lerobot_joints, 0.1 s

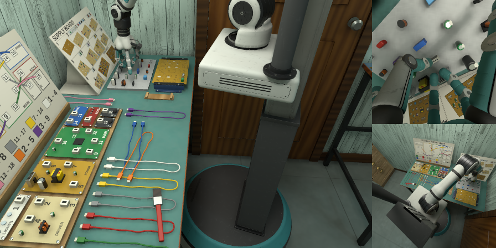R joints 18 56 84 0 40 -34, 638 -183 836, 0 0 -100, 96 28 0, 20, tips 0 -18 147, 112 -37 129, 11 15 147, -10 14 147, -112 -36 130. Torso joints 742. Base. Camera -31 914 1461, 24 -74 -62, -95 -32 1
{"j1.pos": 17.6, "j2.pos": 56.1, "j3.pos": 83.8, "j4.pos": -0.1, "j5.pos": 39.9, "j6.pos": -33.7, "grip.pos": 13, "thumb_x.pos": 0.0, "thumb_y.pos": -18.0, "thumb_z.pos": 146.5, "index_x.pos": 112.4, "index_y.pos": -36.8, "index_z.pos": 129.3, "middle_x.pos": 10.5, "middle_y.pos": 15.2, "middle_z.pos": 146.8, "ring_x.pos": -10.2, "ring_y.pos": 14.1, "ring_z.pos": 146.7, "little_x.pos": -111.9, "little_y.pos": -36.2, "little_z.pos": 129.6, "t1.pos": 741.6, "forward.pos": 0.0, "left.pos": 0.0, "turn_left.pos": 0.0}

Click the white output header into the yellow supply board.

{"j1.pos": 17.6, "j2.pos": 58.5, "j3.pos": 82.8, "j4.pos": -0.1, "j5.pos": 38.5, "j6.pos": -33.6, "grip.pos": 13, "thumb_x.pos": 0.0, "thumb_y.pos": -17.3, "thumb_z.pos": 146.3, "index_x.pos": 112.0, "index_y.pos": -36.2, "index_z.pos": 129.8, "middle_x.pos": 10.2, "middle_y.pos": 14.8, "middle_z.pos": 146.3, "ring_x.pos": -10.4, "ring_y.pos": 14.4, "ring_z.pos": 146.8, "little_x.pos": -111.6, "little_y.pos": -36.4, "little_z.pos": 129.6, "t1.pos": 741.6, "forward.pos": 0.0, "left.pos": 0.0, "turn_left.pos": 0.0}
